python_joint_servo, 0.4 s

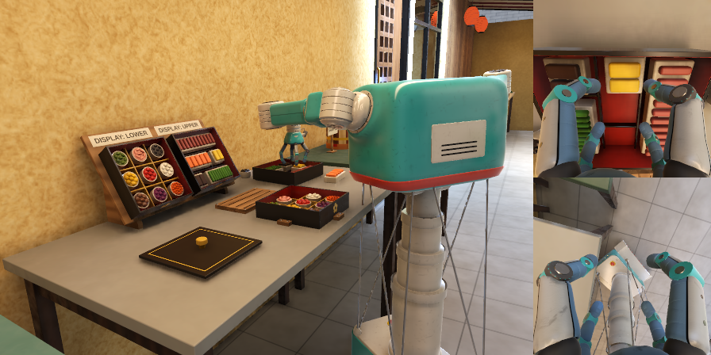R joints 77 79 -71 137 93 -83 -111, 327 -271 893, 0 -1 -100, -99 -10 0, 80, tips 0 -47 123, 47 0 123, 0 46 123, -46 0 123. L joints 80 36 -68 65 -96 89 -59, 577 177 848, 0 0 -100, -24 -97 0, 72, tips 0 43 123, 43 0 123, 0 -43 123, -43 0 123. Torso joints 372. Base. Camera -928 861 1188, 91 -34 -24, -35 -93 -4
right.servo_j([1.342, 1.381, -1.231, 2.393, 1.626, -1.445, -1.941])
right.gripper.move(0.080)
right.move_thumb(0.000, -0.047, 0.123)
right.move_index(0.047, 0.000, 0.123)
right.move_middle(0.000, 0.046, 0.123)
right.move_ring(-0.046, 0.000, 0.123)
left.servo_j([1.401, 0.621, -1.182, 1.141, -1.682, 1.556, -1.035])
left.gripper.move(0.072)
left.move_thumb(0.000, 0.043, 0.123)
left.move_index(0.043, 0.000, 0.123)
left.move_middle(0.000, -0.043, 0.123)
left.move_ring(-0.043, 0.000, 0.123)
torso.move(0.372)
base.move(0.000, 0.000, 0.000)

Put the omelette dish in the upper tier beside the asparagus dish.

right.gripper.move(0.079)
right.move_middle(0.000, 0.047, 0.123)
left.servo_j([1.386, 0.597, -1.198, 1.105, -1.698, 1.533, -1.061])
